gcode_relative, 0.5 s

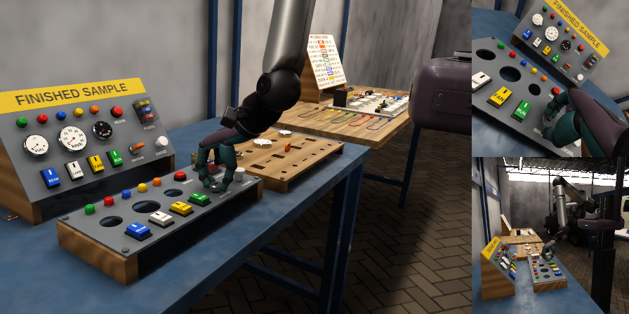R 480 134 35, 3 0 -100, 100 -1 3, 22, tips 15 28 124, 24 64 125, 6 65 124, -10 43 56, -22 41 51. Base. Camera 58 682 335, 53 -78 -33, -82 -57 4

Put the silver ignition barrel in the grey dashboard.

G91 G1 X1.1 Y-0.4 Z10.5 A0.0 B0.0 C0.0 S37.5
M100 (thumb) -0.2 -10.4 1.0
M100 (index) 0.6 10.8 0.7
M100 (middle) 0.0 9.9 0.5
M100 (ring) 0.2 -2.9 5.1
M100 (little) -0.4 -1.0 2.9
